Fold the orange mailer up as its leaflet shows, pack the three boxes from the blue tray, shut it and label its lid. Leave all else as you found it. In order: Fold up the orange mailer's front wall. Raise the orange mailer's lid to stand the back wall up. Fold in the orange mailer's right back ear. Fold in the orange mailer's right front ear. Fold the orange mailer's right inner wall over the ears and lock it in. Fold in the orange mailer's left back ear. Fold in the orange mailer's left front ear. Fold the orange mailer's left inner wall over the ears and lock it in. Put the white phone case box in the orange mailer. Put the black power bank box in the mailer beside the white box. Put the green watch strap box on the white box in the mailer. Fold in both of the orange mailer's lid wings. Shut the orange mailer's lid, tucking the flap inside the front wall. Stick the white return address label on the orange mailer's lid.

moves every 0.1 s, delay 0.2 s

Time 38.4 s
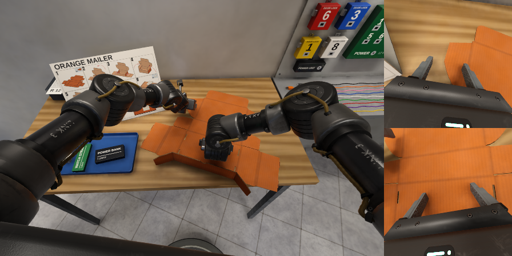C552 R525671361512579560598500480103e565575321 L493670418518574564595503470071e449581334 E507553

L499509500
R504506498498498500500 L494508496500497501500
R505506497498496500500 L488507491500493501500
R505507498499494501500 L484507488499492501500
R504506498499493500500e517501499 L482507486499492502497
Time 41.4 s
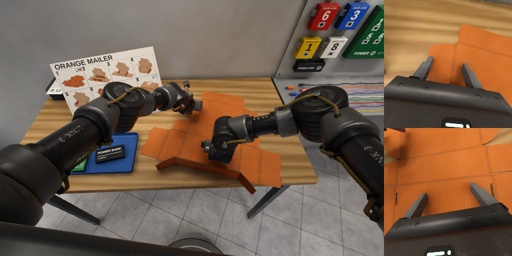C552 R526671360509579561599500486103e571577321 L501669417519574564597497475069e454583333 E507553

L505494501501500504500
L506494501501500504500
L506496502
L500501504499500497500
R502511501498499501500 L491506506497500491489
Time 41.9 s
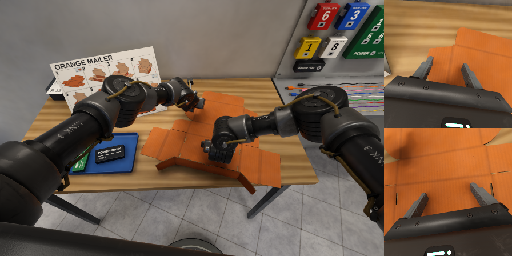C552 R526671360509579561599500486103e571577321 L503664417515574566597503474069e456579334 E507553

R502511501498500500500 L481510509496500487500
R502511501498501501500 L478511510496500485500
L485507507497500490500
L494504504
hold
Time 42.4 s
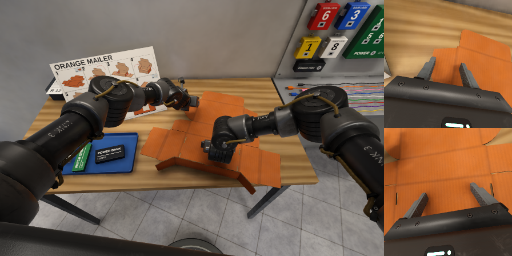C552 R526671360509579561599500485103e571577321 L496666419528573562596484475058e443582335 E507553

hold
hold
hold
hold
hold
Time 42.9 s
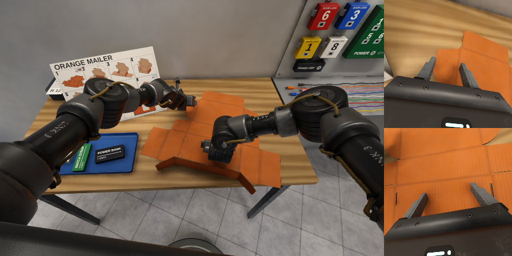C552 R526671360509579561599500485103e571577321 L495667420530573561595483475058e443583335 E507553

L502503502
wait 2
L500502503
hold
L500504502500500501512
L501510501501500506500
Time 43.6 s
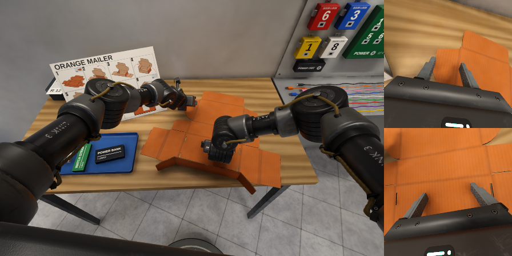C552 R526671360509579561599500485103e571577321 L496667420530573561595483475058e444583334 E507553

R502512501 L502516501502500510500
L503515501502500508500
R502513501 L503511502
R502513501498500501500 L504506501
R502513501498499501500 L507504499
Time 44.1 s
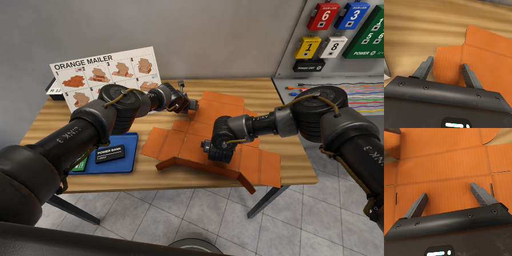C552 R526671360509579561599500485103e570577321 L496672419522574564597493475070e451587332 E507553

R502513501498498501500 L510504498
L513504497
L512504496
hold
L511503496
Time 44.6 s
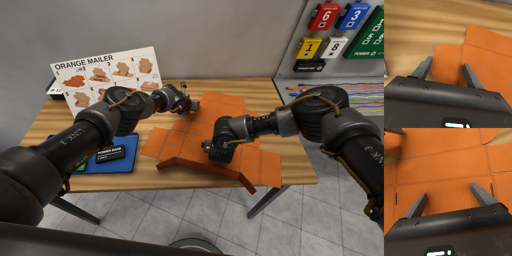C552 R527671360509579561599500485103e572577321 L498672419520574565597495476074e454587331 E507553

R502513501 L512503496498501498506
hold
L512503496
R501513502
L513501495
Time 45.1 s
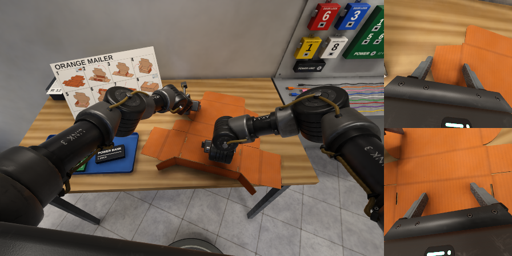C552 R527671360509579561599500485103e572577321 L499672419520573565597495476073e454587331 E507553

L511499496498501499500
L511498496
L512498495498501499500
L512497495498501500500
L513497495498501501500
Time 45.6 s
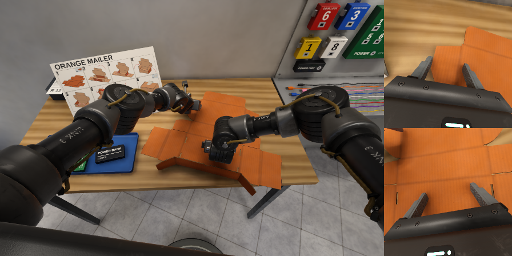C552 R527671360509579561599500485103e572577321 L499669419519573565597497475074e454585332 E507553

L513497495498501501500
L514496495498501501500
L515496495499501500500
L516497495499501501500
L517499495498501501500
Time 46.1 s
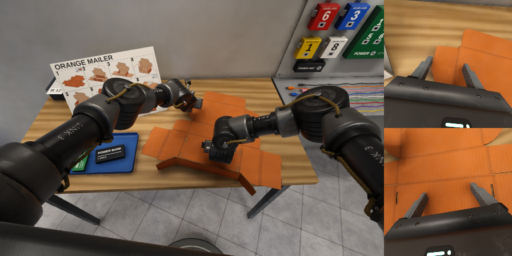C552 R527671360509579561599500485103e572577321 L501665418515573566597503476074e455581334 E507553

L517500495498501500500
L515503495
hold
hold
hold
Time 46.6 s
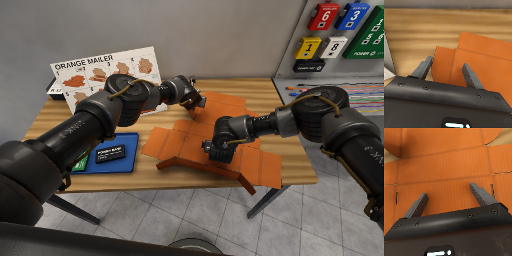C552 R527671360509579561599500485103e572578321 L503662418511573568597507476073e457579334 E507553

R501512503 L505511499495502492500
L499514502494503487490
R501511503498499501500 L491516505493503483500
L485516507494502483500
L487516507495501485481
L489514506497500489500
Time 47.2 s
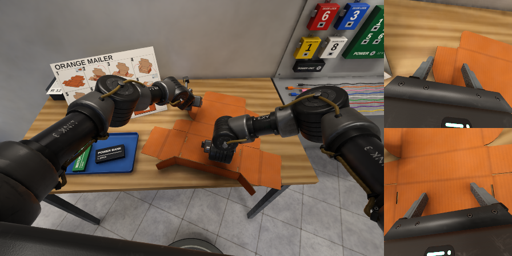C552 R527671360509579560599500485103e571577321 L499666419526574563596489474064e446583335 E507553

L498510503498500494500
R501511503 L505504501499500497495
L509493501498500495500
L510486501497500491487
R501511503 L516482502497500489500
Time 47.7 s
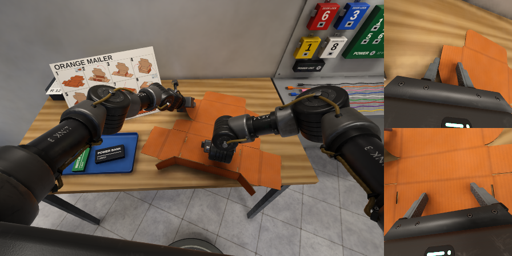C552 R526671360509579560599500485103e571577321 L496669420536572560593475474042e442586334 E507553

R500511502499499500500 L522486503496501490486
L520498508497501492500
L514511511498500495500
L507512509
R501511502
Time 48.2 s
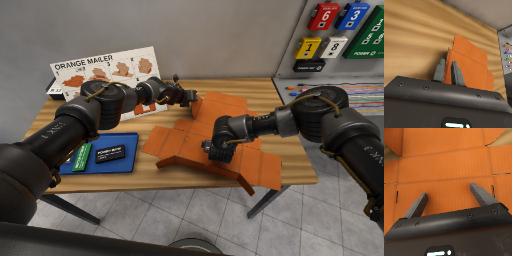C552 R526671360509579561599500485103e571578321 L503663421547568556588459476016e447587333 E507553

hold
L500503502500500500500
hold
L501503502500500500496
hold
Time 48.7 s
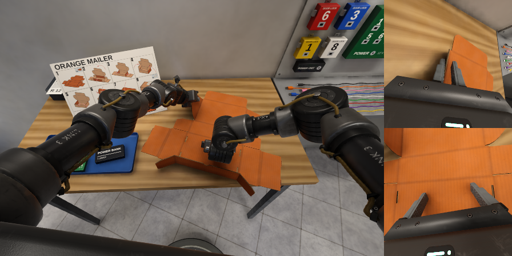C552 R527671360509579561599500485103e571577321 L504664422548567556587458476016e451588331 E507553

hold
L501502502500500500497
hold
L501503503499500500497
hold
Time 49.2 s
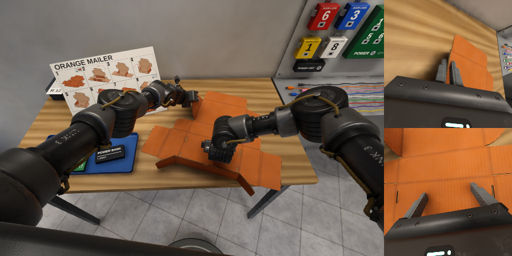C552 R527671360509579561599500485103e571577321 L504664422548567556587458475010e450588331 E507553

L500503503500500500497
hold
hold
L498503503
L499495501504501498500
